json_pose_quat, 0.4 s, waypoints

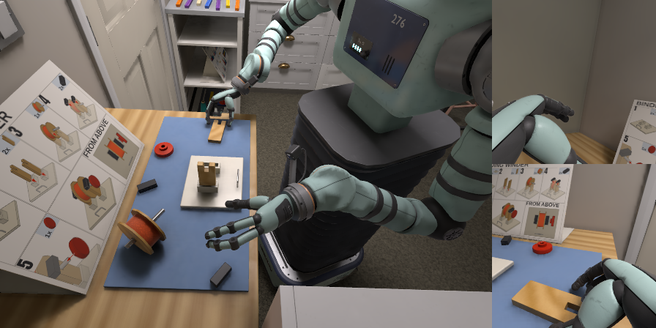R 373 -205 25, 31 59 -74, 88 -47 0, 35, tips 13 7 105, 13 72 106, 5 37 62. L 485 202 169, 85 -40 -34, -52 -74 -43, 81, tips 13 10 103, 18 -89 104, 3 -89 105. Base. Camera 540 411 548, -26 -61 -75, -93 36 4
{"right": {"position": [0.373, -0.205, 0.025], "rotation": [0.186, -0.800, -0.481, -0.308], "gripper": 0.035, "thumb": [0.013, 0.007, 0.105], "index": [0.013, 0.072, 0.106], "middle": [0.005, 0.037, 0.062]}, "left": {"position": [0.485, 0.202, 0.169], "rotation": [0.009, -0.735, 0.364, -0.573], "gripper": 0.081, "thumb": [0.013, 0.010, 0.103], "index": [0.018, -0.089, 0.104], "middle": [0.003, -0.089, 0.105]}, "base": [0.000, 0.000, 0.000]}

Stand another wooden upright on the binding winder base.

{"right": {"position": [0.373, -0.204, 0.017], "rotation": [0.180, -0.803, -0.479, -0.307], "gripper": 0.015, "thumb": [0.013, 0.013, 0.105], "index": [0.013, 0.064, 0.106], "middle": [0.005, 0.037, 0.061]}, "left": {"rotation": [0.009, -0.734, 0.364, -0.573]}}
